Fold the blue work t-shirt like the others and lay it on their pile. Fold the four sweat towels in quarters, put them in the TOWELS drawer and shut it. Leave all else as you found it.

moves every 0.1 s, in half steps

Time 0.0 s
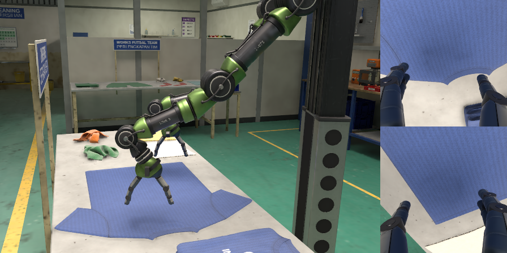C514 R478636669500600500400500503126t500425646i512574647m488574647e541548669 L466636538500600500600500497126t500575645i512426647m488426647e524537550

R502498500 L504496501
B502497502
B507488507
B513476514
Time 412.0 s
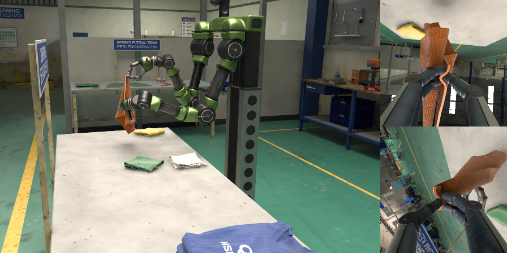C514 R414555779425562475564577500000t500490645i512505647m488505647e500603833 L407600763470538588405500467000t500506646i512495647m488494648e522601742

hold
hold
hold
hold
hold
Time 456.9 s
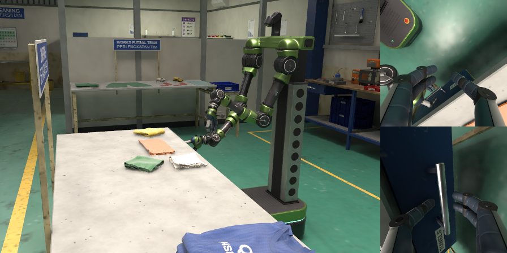C514 R491687834423557473554582518032t500475646i512524647m488524646e590624908 L534642796500600500449500414027t500522645i512479647m488479646e618626828

Rt500506500i500495500m500496500
Rt500505500i500495500m500496500
Rt500505500i500495500m500496500
Rt500505500i500495500m500496500
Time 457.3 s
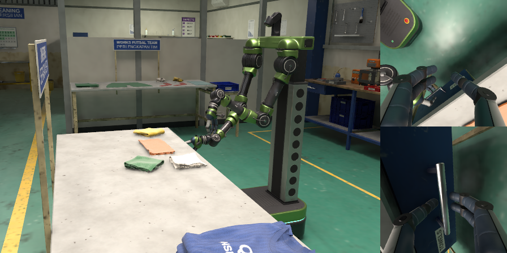C514 R491687834423557473554582518021t500481646i512518647m488520646e590624908 L534642796500600500449500414027t500522645i512479647m488479646e618626828

Rt500505500i500495500m500496500
Rt500505500i500495500m500496500
Rt500505500i500495500m500496500
Rt500505500i500495500m500496500
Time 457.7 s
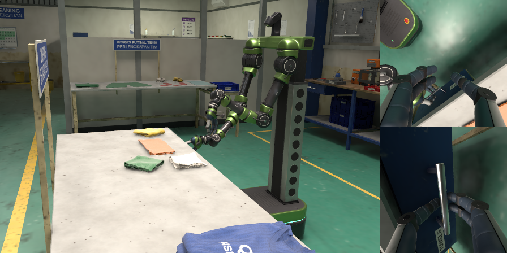C514 R491687834423557473554582518010t500487646i512513647m488515646e590624908 L534642796500600500449500414027t500522645i512479647m488479646e618626828

Rt500506500i500495500m500496500
Rt500506500i500495500m500496500
Rt500503500i500495500m500496500
Rt500500499i500499499m500496500
Ri500500499m500495500
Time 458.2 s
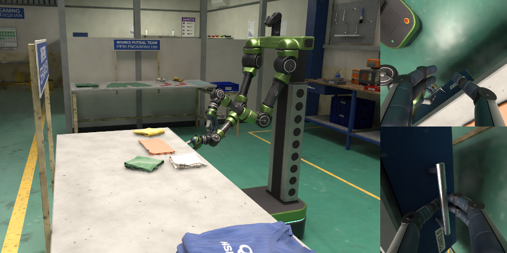C514 R491687834423557473554582518002t500490646i512509647m488510647e590624908 L534642796500600500449500414027t500522645i512479647m488479646e618626828

Rm500495500
Rm500495500
Rt500506498i500496499m500497499
Rt500515493i500489496m500490495
Rt500523487i500482492m500483491
Rt500524485i500481490m500482489
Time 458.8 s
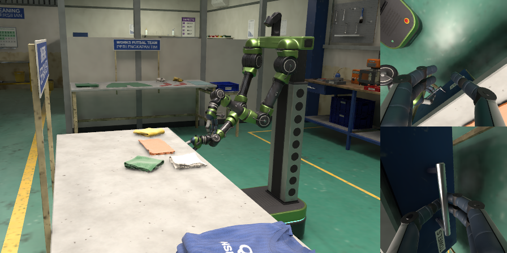C514 R490688834423557473554582519000t500495644i512506646m488506646e590623908 L534642796500600500449500414027t500522645i512479647m488479646e618626828

Rt500521488i500482491m500482490
Rm500485492
hold
Ri500485492
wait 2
R510496502
R517496506
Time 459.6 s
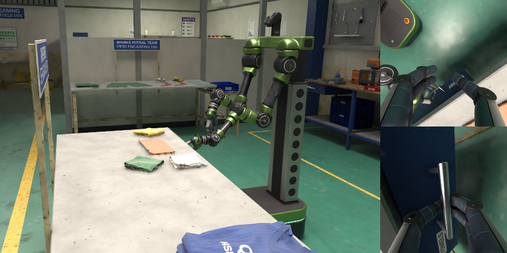C514 R491688834423557473554582519000t500500641i512504645m488504645e590624908 L534642796500600500449500414027t500522645i512479647m488479646e618626828

R527496509
R534496512
R542496514
R548496516
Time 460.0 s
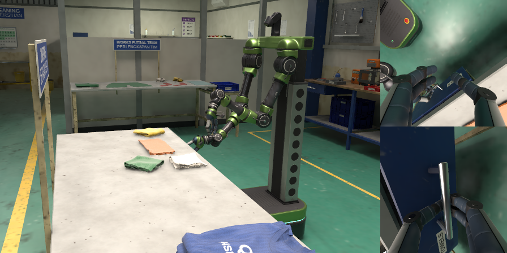C514 R495688835423557474554582519000t500500641i512504645m488504645e594626912 L534642796500600500449500414027t500522645i512479647m488479646e618626828

R553496519
R557496520
R559496521
R559496521
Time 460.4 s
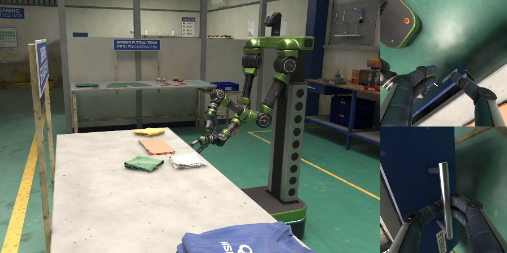C514 R504688838423558474554582519000t500500641i512504645m488504645e601629919 L534642796500600500449500414027t500522645i512479647m488479646e618626828

R559496521
R559496521
R557496520
R557496520
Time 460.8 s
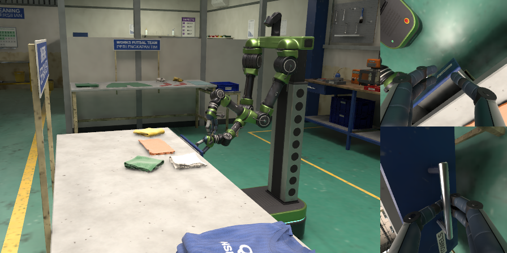C514 R513688842423557473554582519000t500500641i512504645m488504645e607632925 L534642796500600500449500414027t500522645i512479647m488479646e618626828

R559496521
R559496521
R559496521
R559496521
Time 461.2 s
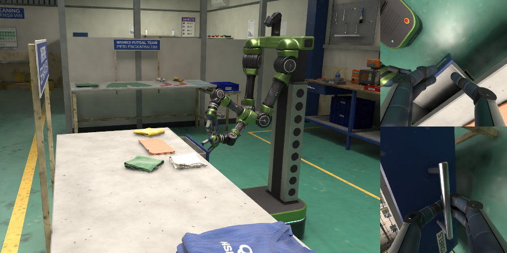C514 R522688845423557473554582519000t500500641i512504645m488504645e612633931 L534642796500600500449500414027t500522645i512479647m488479646e618626828

R557496520
R553496519
R548496516
R542496514
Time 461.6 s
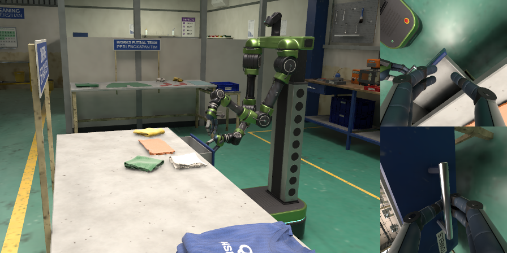C514 R530688848423557473554582518000t500500641i512504645m488504645e615633937 L534642796500600500449500414027t500522645i512479647m488479646e618626828

R534496512
R529496509
R519496507
hold
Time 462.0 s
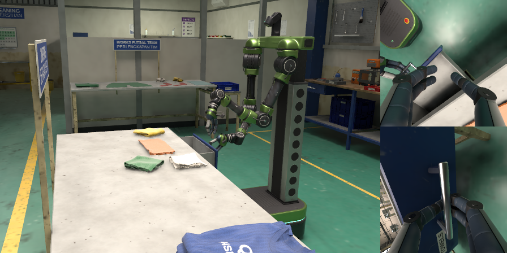C514 R535688849423557473554582518000t500500641i512504645m488504645e616633940 L534642796500600500449500414027t500522645i512479647m488479646e618626828

hold
hold
R515496506501500494500
R527496509504500491500
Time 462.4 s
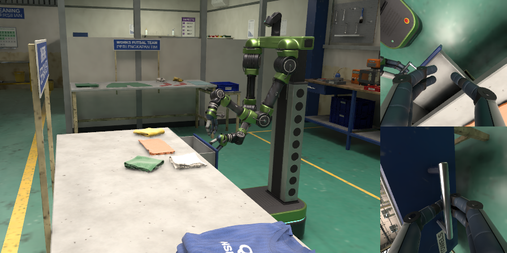C514 R536688850423559474556581519000t500500641i512504645m488504645e617633940 L534642796500600500449500414027t500522645i512479647m488479646e618626828

R534496512505500487500
R536496513506500485500
R536496513504500484500
R536496513504500484500
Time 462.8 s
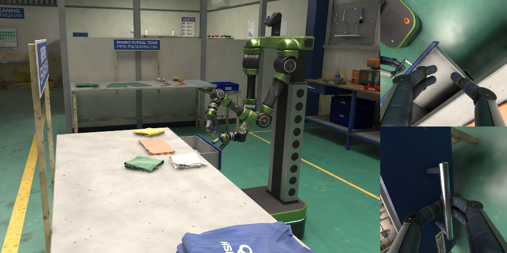C514 R542688851429566476562575521000t500500641i512504645m488504645e618633944 L534642796500600500449500414027t500522645i512479647m488479646e618626828

R536496513506500485500
R536496513506500483500
R536496511506500483500
R536496511506498485500
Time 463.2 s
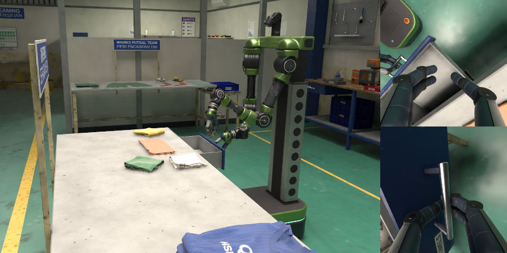C514 R547688853435573478569568523000t500500641i512504645m488504645e619633948 L534642796500600500449500414027t500522645i512479647m488479646e618626828

R527496509
R517494506501500494500
R508494502
Rm500484492
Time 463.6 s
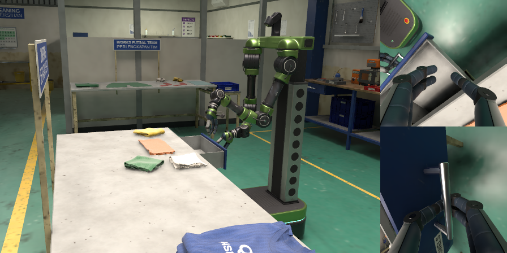C514 R549688854438575479571566524000t500501641i512504645m488504645e619633950 L534642796500600500449500414027t500522645i512479647m488479646e618626828

hold
hold
R516496504501500496500
R525496508502498490500
R534496511505498487500
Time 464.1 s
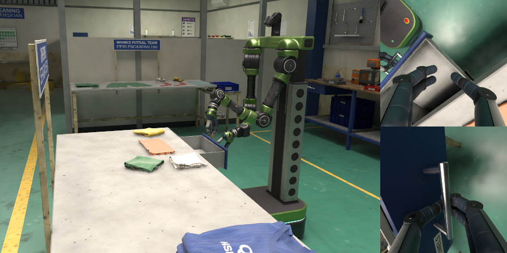C514 R552689855440578479573563525000t500501641i512504645m488503645e619633951 L534642796500600500449500414027t500522645i512479647m488479646e618626828

R536494513506500485500
R538494513506500485500
R534494511504500484500i500484492
R527494509
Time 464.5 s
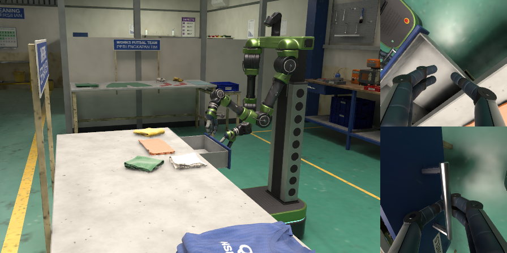C514 R557689857447583482578556527000t500501641i512504645m488503645e620632953 L534642796500600500449500414027t500522645i512479647m488479646e618626828

R516494504501500494500
R508494502
hold
Rt500516490
hold
R508494502500500498500
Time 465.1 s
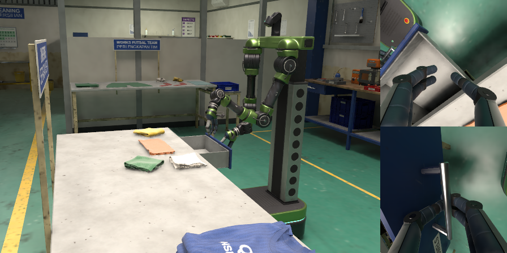C514 R558689857448584482579554527000t500501641i512503645m488503645e620632954 L534642796500600500449500414027t500522645i512479647m488479646e618626828

R517494506501500494500
R527494509502500490500
R531494510503500488500
R533494510505500489500
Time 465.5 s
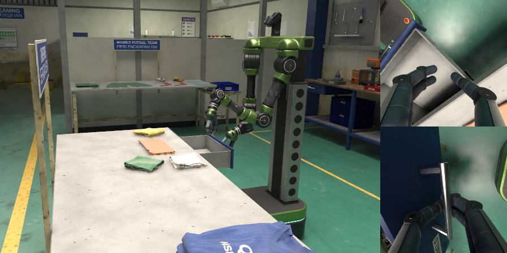C514 R562689858453587484582550528000t500501641i512503645m488503645e620632955 L534642796500600500449500414027t500522645i512479647m488479646e618626828

R533494510505500489500
R527494509
R517494506501500494500
R510492502
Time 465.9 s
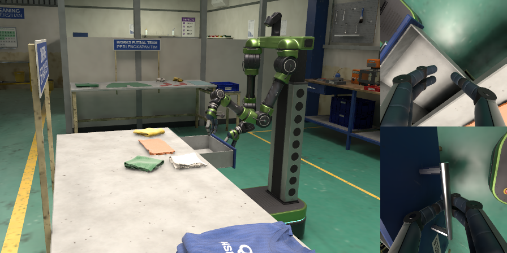C514 R565689860457589485584546529000t500501641i512503645m488503645e619632956 L534642796500600500449500414027t500522645i512479647m488479646e618626828

hold
hold
R516492504501500496500
R529494509501500494500
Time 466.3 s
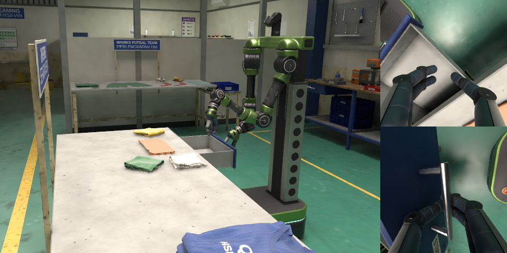C514 R566689860458589486585545529000t500501641i512503645m488503645e619632957 L534642796500600500449500414027t500522645i512479647m488479646e618626828

R538494513502500492500
R540492514502500492500
R531492510
hold
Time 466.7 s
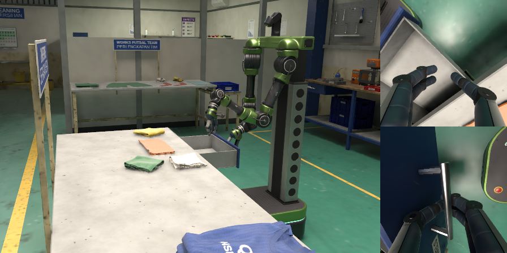C514 R572689862461591487586541530000t500501641i512503645m488503645e619631959 L534642796500600500449500414027t500522645i512479647m488479646e618626828

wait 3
R504494501t500504498i500493497m500493497
R504496501t500494503i500502501m500502501
Rt500485504i500511501m500511501
Rt500481503i500515501m500515501
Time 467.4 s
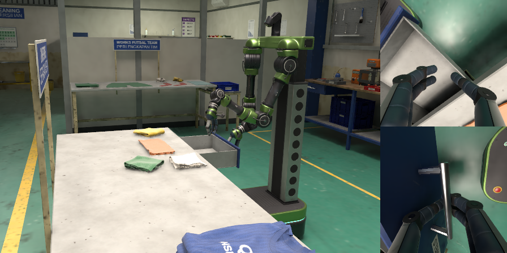C514 R572689862461591486586541529000t500496643i512506646m488506646e619631959 L534642796500600500449500414027t500522645i512479647m488479646e618626828

Rm500514500
Rt500487501m500508500
Rt500491501
Rt500492501
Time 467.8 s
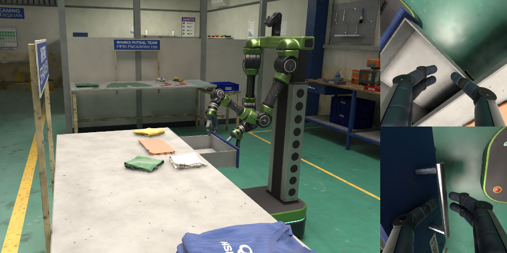C514 R572689862461591486586541530022t500480645i512519647m488519646e619631959 L534642796500600500449500414027t500522645i512479647m488479646e618626828

hold
hold
R502498500t500498500 L500498500t500502500i500498500m500498500
R504496501 L498496500500498500500t500510500i500489500m500490500
R506494501t500499500 L496494501500496500500t500515500i500485500m500486500
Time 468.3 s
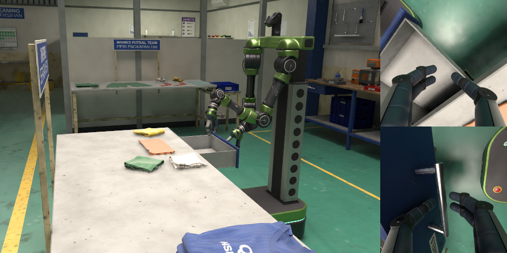C514 R573689862461591486586541529026t500476646i512519647m488519646e619631959 L534642796500600500449500414032t500525645i512477647m488476646e618626828

R507492504t500501500 L496494501500494500500t500512500
R509488504t500503500 L496492501
R509486504t500504500 L494492501500494500500
R511484505 L492490500500494500500
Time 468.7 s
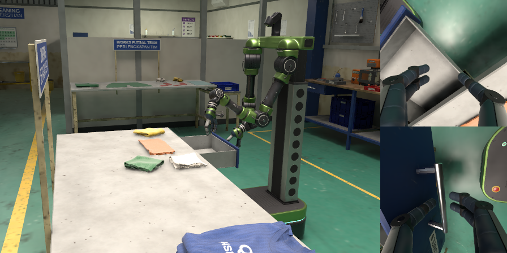C514 R574687862461591486586541530024t500478646i512519647m488519646e618631960 L533641796500600500452500412055t500536645i512465647m488465646e616625828

R509480504 L489490502500492500500m500499500
R510476502 L487488501500492500500
R508472502500500498500 L485488501500492500500
R506466501501502496500 L484486500500490500500
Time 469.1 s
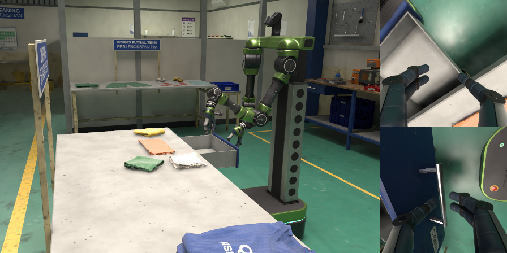C514 R575683863462591486586541530023t500479646i512519647m488519646e618631961 L531639796500600500456500410055t500537645i512464647m488464646e613624828

R501460502502504492500 L484484500500488500500
R497452503503504488500 L479482501500484502500
R494444507504506484500 L477482501500482502500
R492438508504506483500 L475482502500482500500
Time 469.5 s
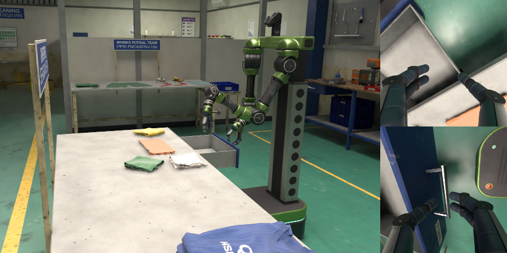C514 R575676863467594489589535528023t500480646i512519647m488519646e619631960 L527637796500600500464500407056t500537645i512464647m488464646e608622827

R491434510504508483500 L473482502500482500500
R489432512504508483500 L473482502500484500500
R486432513504508484500 L473482502500482500500
R484436517503508486500 L473482502500482500500
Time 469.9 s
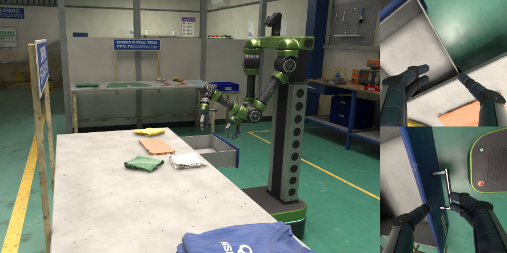C514 R573664865477597492594524524023t500480646i512519647m488519646e620632957 L522634796500600500474500404056t500537645i512464647m488464646e602618827

R480440522501512488500 L472484504500482500500
R471444528500514490500 L472484504500482500500
R463446534500516490500 L472484504500484500500
R453446542502518492500 L470484503500482500500
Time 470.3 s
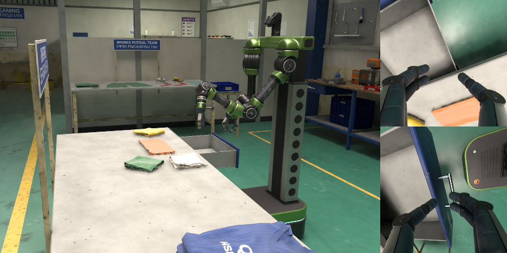C514 R568655870483598494597518517023t500480646i512519647m488519646e621632953 L517631797500600500484500401056t500537645i512464647m488464646e596614827

R445446548502518492500 L470484505498482501500
R436448552502518492500 L470486505500482500500
R431450555500518492500 L470486505500484500500
R427452556500518492500 L470486505500484500500
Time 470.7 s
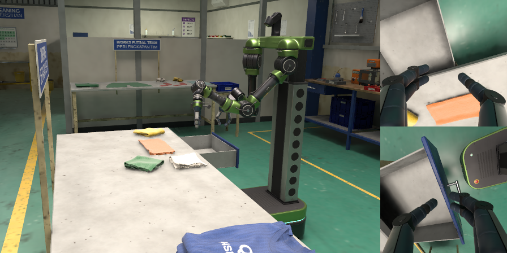C514 R558646878488599496599512507023t500480646i512519647m488519646e621633948 L511629797500600500495500400056t500537645i512464647m488464646e590609827

R425452556502518492500 L470486505500482502500
R425454554502518492500 L470486505500482502500
R426456552501518494500 L472488504500482500500
R425458547501520496500 L470488503500484500500
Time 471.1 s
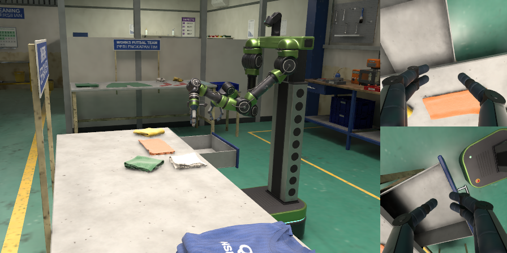C514 R545638888493600497600507496023t500480646i512519647m488519646e616633939 L506627798500600500505500400056t500537645i512464647m488464646e585603827

R423460545501520496500 L470488505500484500500
R419460544503522497500 L472488505500484500500
R417462544503522497500 L472488504500484500500
R414464541503522497500 L472488504500484500500
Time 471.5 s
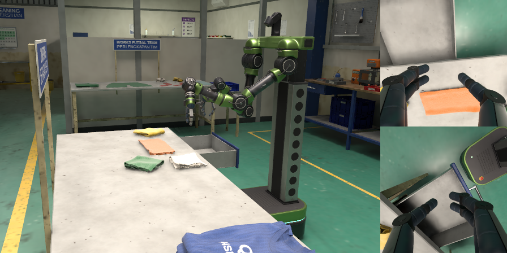C514 R531631896496600498599504484023t500480646i512519647m488519646e605632932 L501625799500600500515500401056t500537645i512464647m488464646e579597827

R412464538500522498500 L472490504500484502500
R413466536500520498500 L474490504500486502500
R416470533500520498500 L477490503500486500500
R421474530502518499500 L479490503500486500500
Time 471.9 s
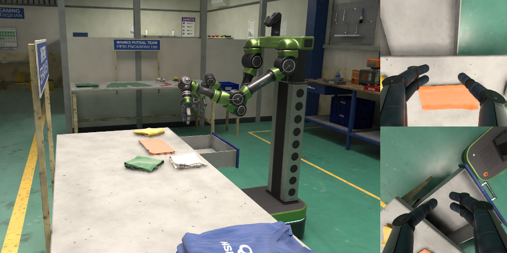C514 R515626902498600499596502472023t500480646i512519647m488519646e591629927 L495624799500600500524500403056t500537645i512464647m488464646e574591827

R423476527502516499500 L481492502500488500500
R430478526500514498500 L483494502500490500500
R435480523500514498500 L485494502500490500500
R443482521500512500500 L487494503500490500500
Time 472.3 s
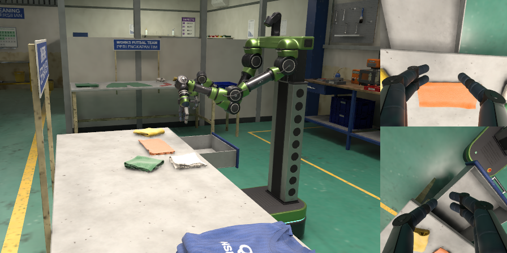C514 R503622907500600499593500463023t500480646i512519647m488519646e579624925 L492623800501600500530500405056t500537645i512464647m488464646e571585827

R449484516500510500500 L489494502500492502500
R455486514500510500500 L492496500500494502500
R464488512500508500500 L494496501500496502500
R478492507 L496496499500496500500
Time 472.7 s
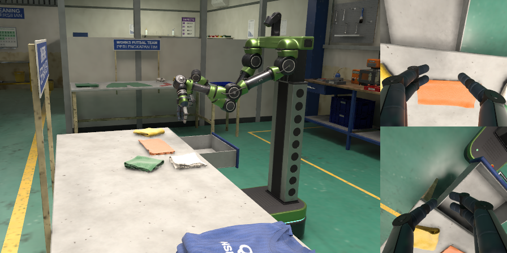C514 R494620909500600499590499457023t500480646i512519647m488519646e572620924 L490623800500600500534500406056t500537645i512464647m488464646e569581827

hold
hold
R502498500
hold
L504498501
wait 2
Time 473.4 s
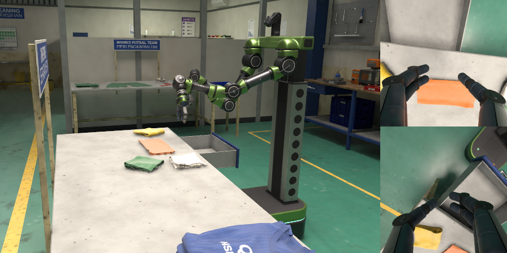C514 R493620910500600499590500457023t500480646i512519647m488519646e571620924 L489623800500600500535500406056t500537645i512464647m488464646e568580826

R502500499
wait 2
B503501500
B510502500
B519504500
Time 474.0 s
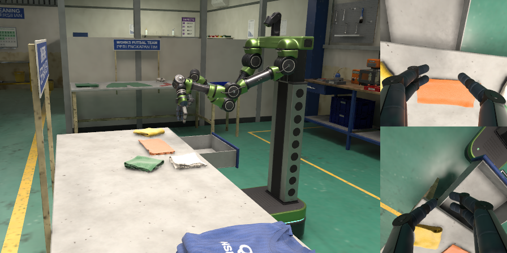C514 R492620909500600499590500457023t500480646i512519647m488519646e569620923 L488622799500600500535500406056t500537645i512464647m488464646e567580826

B529507499
B538509499
B544510499
B547511499
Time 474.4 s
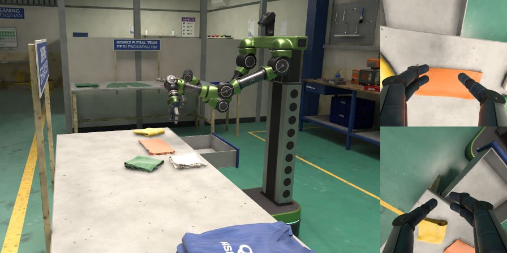C514 R478620901500600499590500456023t500480646i512519647m488519646e556620915 L474623791500600500535500406056t500537645i512464647m488464646e553579817

B548511499
B546511499
B541510499
B535508499
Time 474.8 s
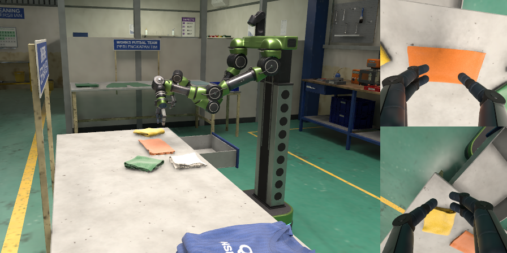C514 R460620890500600500590500456023t500480646i512519647m488519646e539620905 L456623781500600500535500406056t500537645i512464647m488464646e536580807

B527506500
B518504500
hold
hold
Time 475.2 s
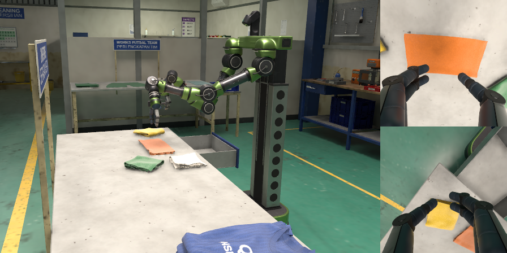C514 R453620886500600500590500456023t500480646i512519647m488519646e532620900 L449623776500600500535500406056t500537645i512464647m488464646e529580803

hold
R502502500 L504502501 B501500500
R499518498e496514499 L500518498e494506499
R497538497e498532500 L499538498e496526499
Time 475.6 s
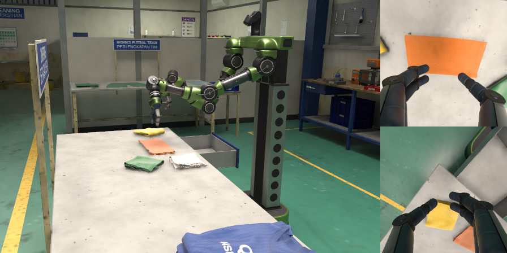C514 R454621886500600499590500456023t500480646i512519647m488519646e532620900 L450623777500600500535500406056t500537645i512464647m488464646e529580803

R500552498e500548500 L500552498e498544500
R504556501e502554500 L504556501e498550500
R506556501e500554500 L506554501e498550500
R504548501e496550499 L504548501e496546499
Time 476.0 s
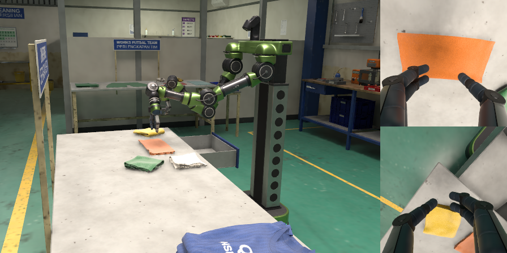C514 R453630886500600499590500456023t500480646i512519647m488519646e533629900 L449633776500600500535500406056t500537645i512464647m488464646e529589803

R502530500e490538498 L502532500e496534499
L502514499
hold
hold
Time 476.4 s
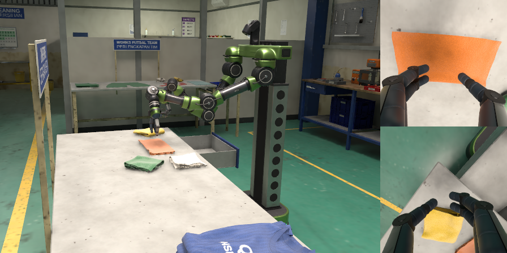C514 R453634886500600499590500456023t500480646i512519647m488519646e532634900 L449637776500600500535500406056t500537645i512464647m488464646e529594803

hold
hold
hold
L502508499
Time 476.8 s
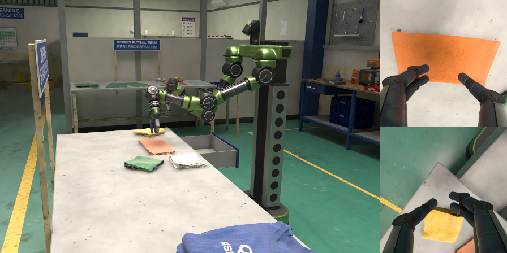C514 R453634886500600499590500456023t500480646i512519647m488519646e532634900 L449637776500600500535500406056t500537645i512464647m488464646e529594803

L505518497
L505530495
L505540495
L505544495
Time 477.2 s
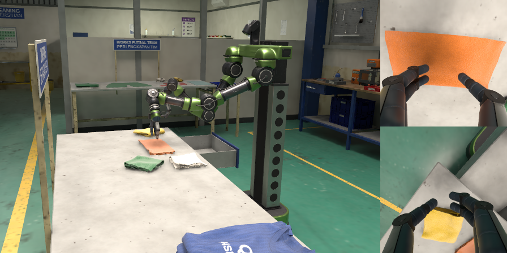C514 R454634886500600499590500456023t500480646i512519647m488519646e532634900 L450643776500600500535500406056t500537645i512464647m488464646e529595802

L505546495
L505544495
L505540497
L504536499
